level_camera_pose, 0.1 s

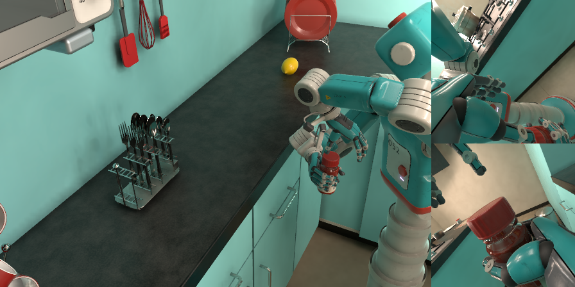R 242 665 790, 73 7 -68, -68 0 -73, 14, tips 10 14 80, 14 41 81, 3 35 81, -8 39 79, -18 55 72. L 242 581 765, 0 100 0, -91 0 42, 58, tips 10 4 82, 14 -65 83, 3 -65 83, -8 -65 80, -19 -66 69. Camera 1635, -3 58 82, 100 6 0
R561666447573507432432500427014t500500500i500500500m500500500r500500500l500500500 L560645441500600500409500542058t500500500i500500500m500500500r500500500l500500500

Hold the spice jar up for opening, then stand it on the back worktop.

R564666440581507442442501419000t502518496i500492498m500496499r500496499 L561645441500600500409500542058
